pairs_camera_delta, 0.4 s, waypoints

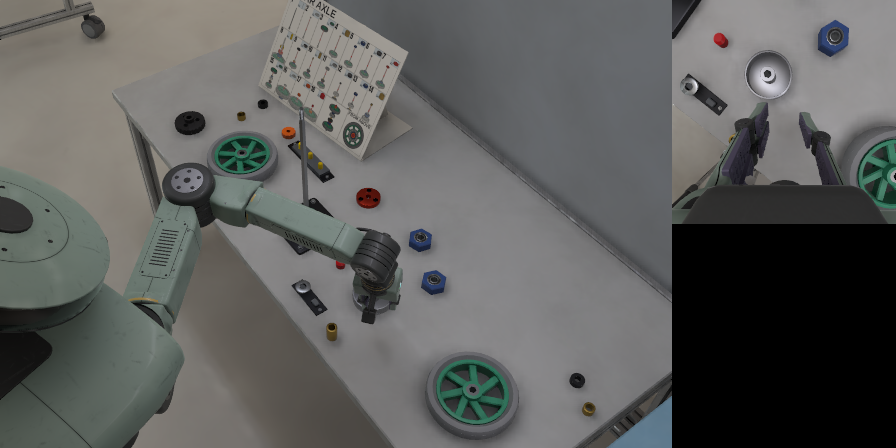R 89 154 1509, 9 40 91, 96 20 -18, 40. Base. Camera 1334, 0 -66 -75

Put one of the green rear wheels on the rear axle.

position x=+93 y=+96 z=-86 rotation rx=-5.8 ry=+2.1 rz=+4.9
